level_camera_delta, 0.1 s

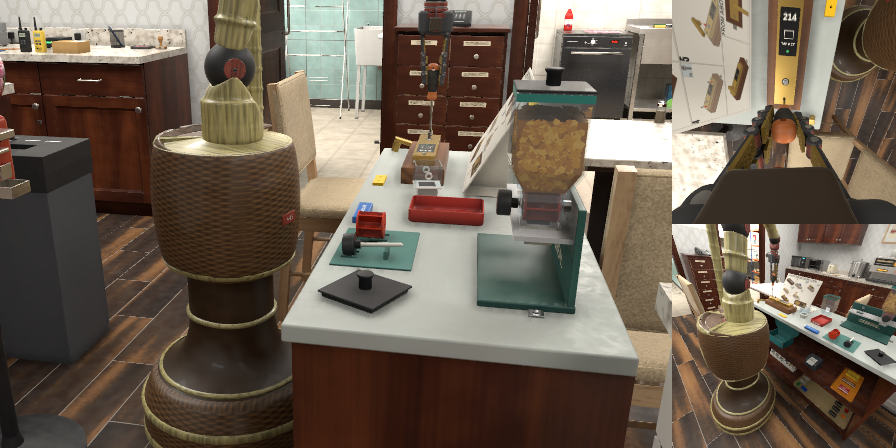R 274 241 1954, 1 100 0, -100 1 8, 31. Base. Camera 1241, 0 33 94, 100 0 0

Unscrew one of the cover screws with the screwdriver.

R501504499500448501470
